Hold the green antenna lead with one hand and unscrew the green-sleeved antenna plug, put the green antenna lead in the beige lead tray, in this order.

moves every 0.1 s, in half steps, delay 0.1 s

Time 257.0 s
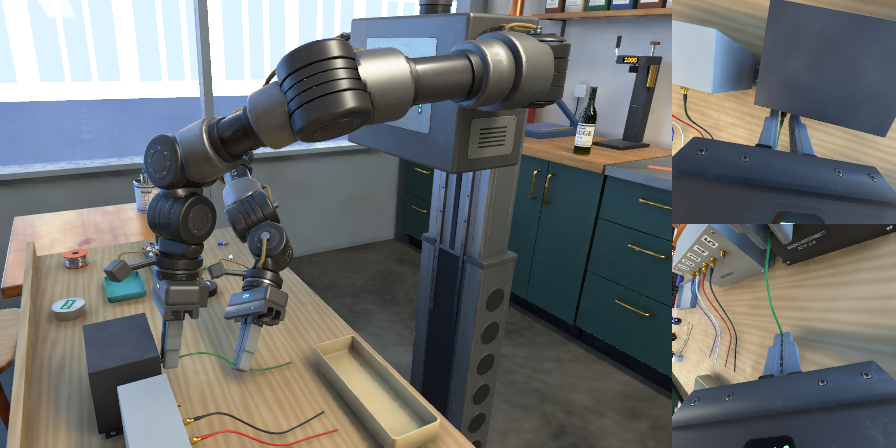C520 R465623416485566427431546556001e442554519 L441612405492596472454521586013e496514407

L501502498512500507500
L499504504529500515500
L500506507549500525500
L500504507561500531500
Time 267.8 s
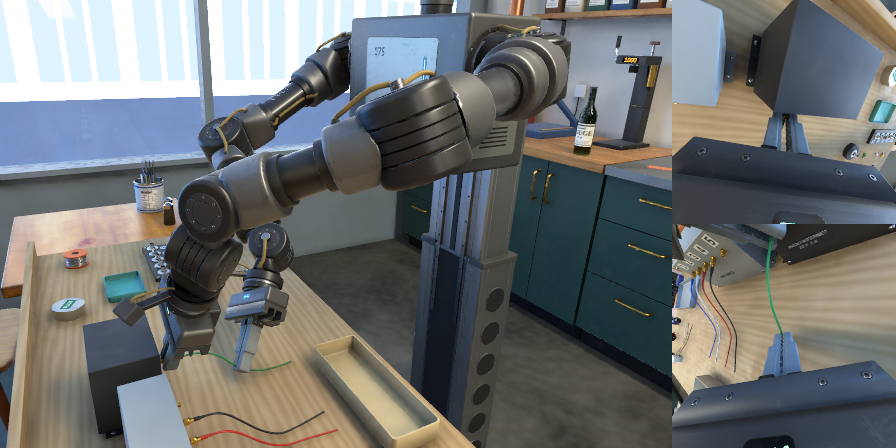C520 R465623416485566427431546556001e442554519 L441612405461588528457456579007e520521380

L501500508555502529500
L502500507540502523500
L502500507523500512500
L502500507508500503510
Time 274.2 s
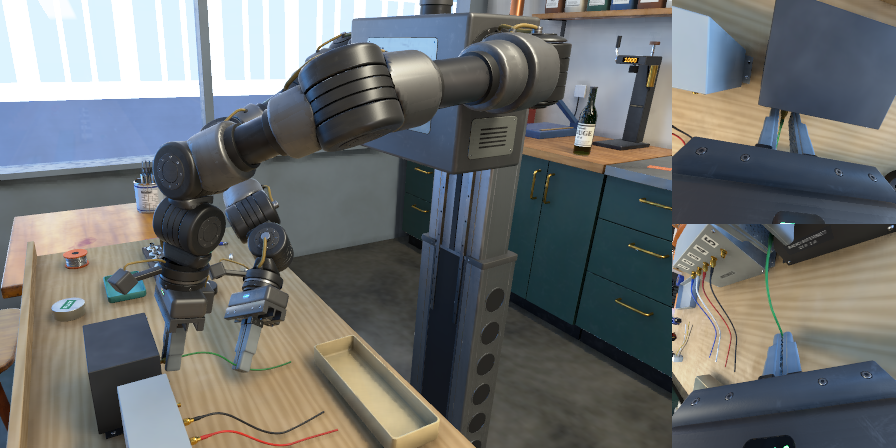C520 R465623416485566427431546556001e442554519 L441612405487598482453510588015e500514400

L501498498474498485500
L501500498491498496500
L502502501512500507500
L499504504531500516500
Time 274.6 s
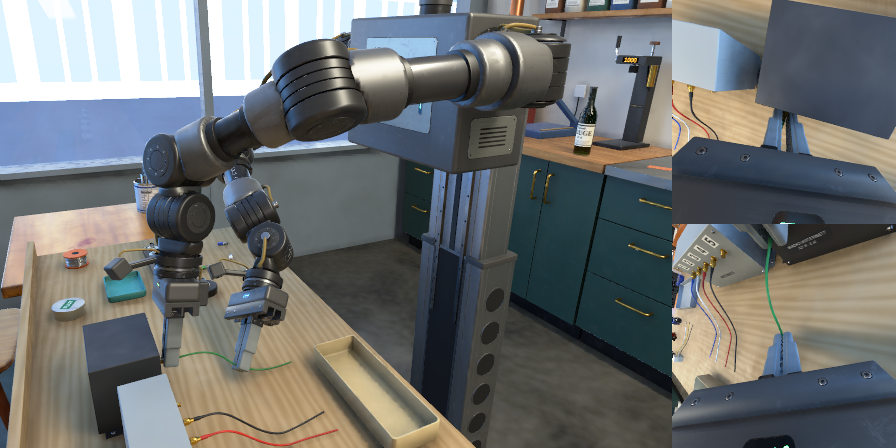C520 R465623416485566427431546556001e442554519 L442612404492596472453522586007e495514407

L500504507549500525500
L498504509561500531500
L500504510569500537500
L500502510569500537500
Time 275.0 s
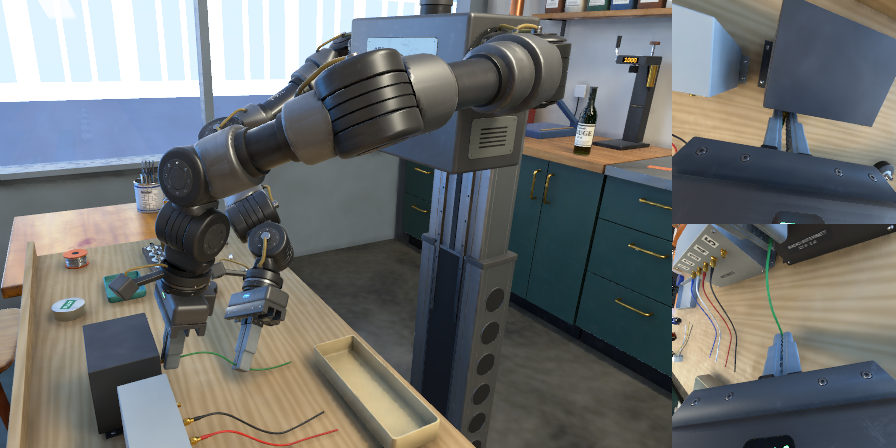C520 R465623416485566427431546556001e442554519 L441612405470595512454475585007e515518384

L499500512569500535500e597566438
L500500510566500532500e579570462
Re500494497 L501500508555502529500
L501500508540502523500
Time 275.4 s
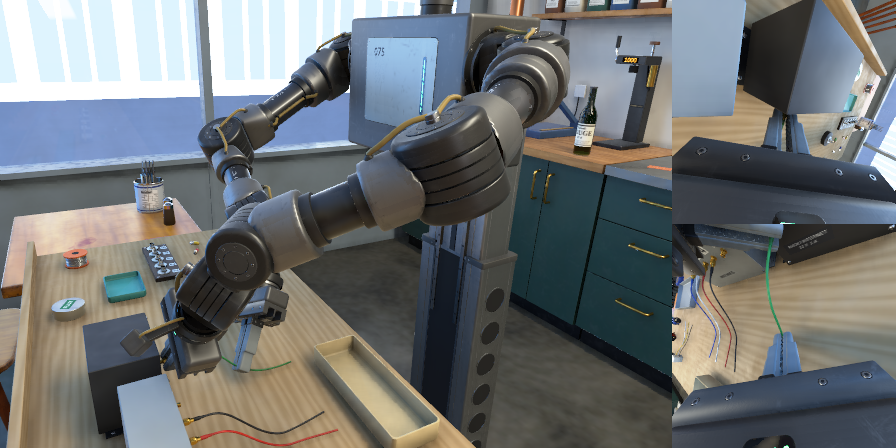C520 R465623416485566427431546556001e442554520 L441612406451573547464434566007e530528375

L502500507523500512500
L502502507506500502510
L501502506487500490508
L501504506470502483500
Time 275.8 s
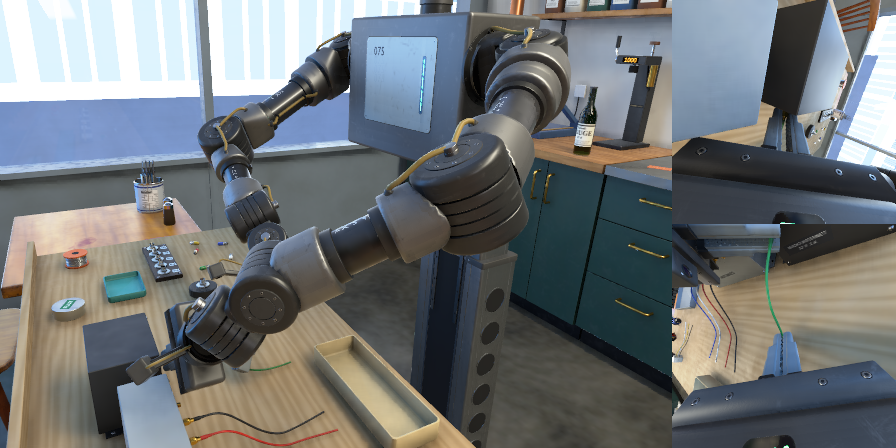C520 R465623416485566427431546556001e442553519 L441611406446563556469424557007e535535374

L501504506454502475500
L501502498440500467500
L501502496432500464500
L501502496431500463500
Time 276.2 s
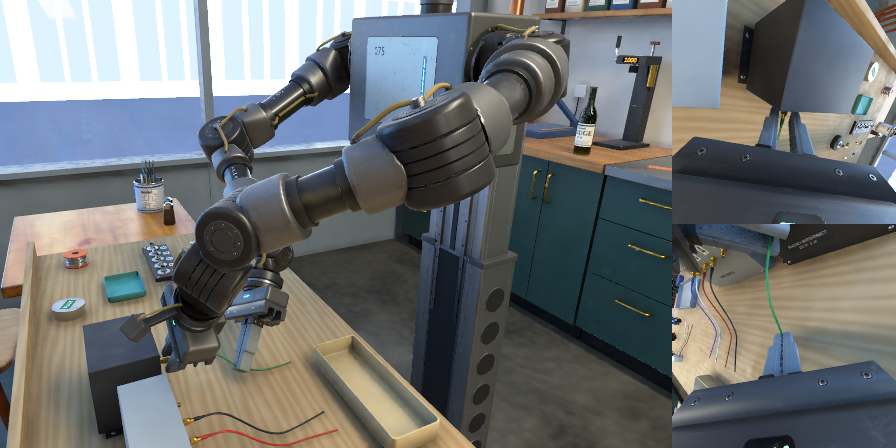C520 R465623416485566427431546556001e442553519 L441612406461587530458454578015e526525376

L501502496429500461500
L502498494431500463500
L501496496441500468500
L500496497455498476485
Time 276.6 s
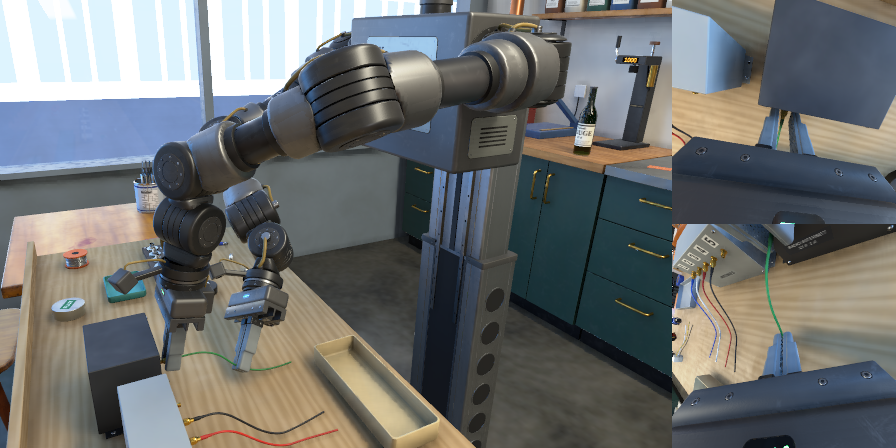C520 R465623416485566427431546556001e442553519 L441612405485598486453505588015e505514394

L501500498475498486500
L500500500492500497500
L499502504512500507500
L498502506531500516500
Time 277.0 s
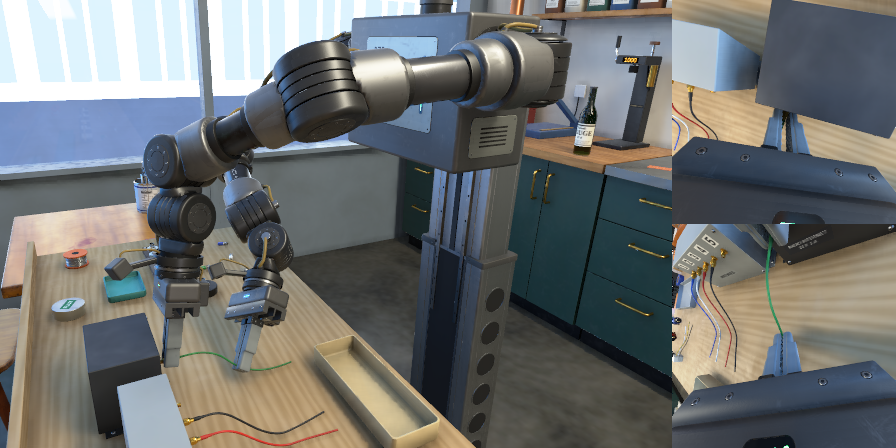C520 R465623416485566427431546556001e442553519 L442612404491596474453519586007e497514405

L500504507549500525500
L498504509561500531500e598516386
L498502509566500535500
L499502512569500535500
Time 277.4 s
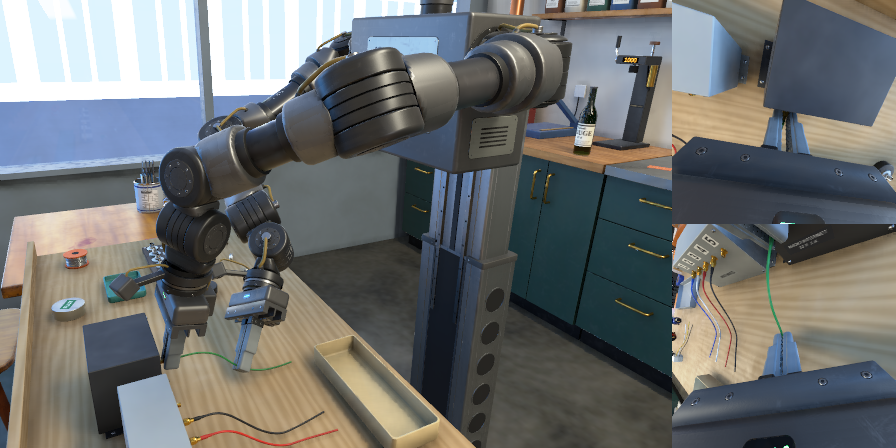C520 R465623416485566427431546556001e442553519 L441612405473596506453482586007e509515389

L499500512569500535500
L500500510566500535500
L501498508555500529500
L501498508542500521500
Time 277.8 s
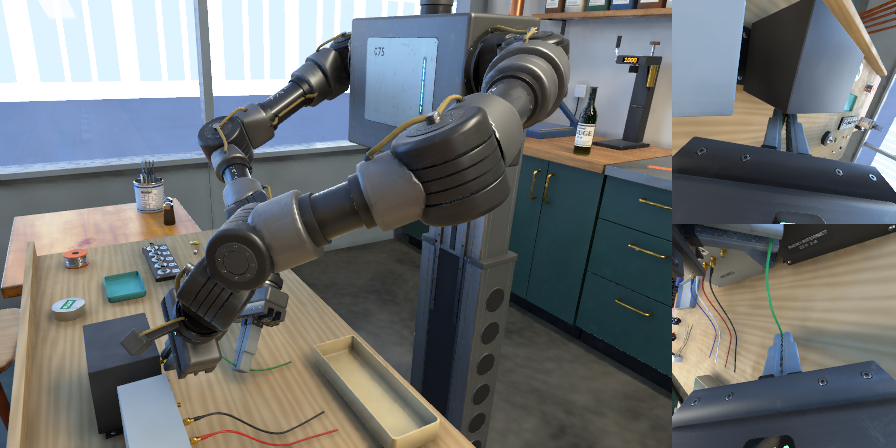C520 R465623416485566427431546556001e442553519 L441612406449570550466430563007e533532374

L501500506523502512500
L501500506506502505510
L501502506488500493508
L501502506470500483500
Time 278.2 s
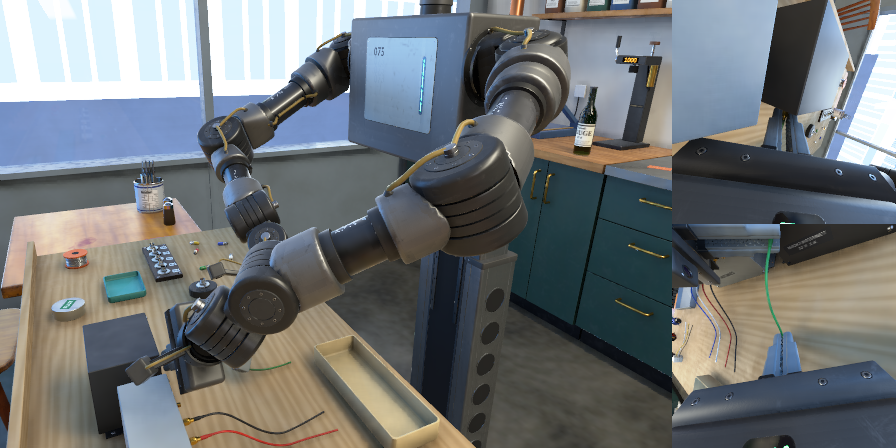C520 R465623416485566427431546556001e442553519 L441612406446563556470423557013e535536374

L500502500452500474500
L501504498438500466500
L501504496433500462500
L501502496431500463500
